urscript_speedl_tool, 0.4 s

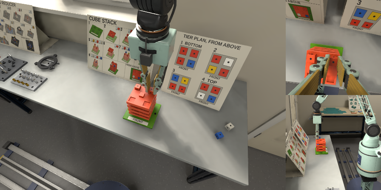R 17 457 369, 0 100 0, 93 0 -38, 21. Camera 619, -3 81 59, 100 4 0

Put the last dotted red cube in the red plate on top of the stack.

speedl(in_tool([0.000, 0.000, 0.010, 0.00, 0.00, 0.00]), a=5)
rq_move(238)
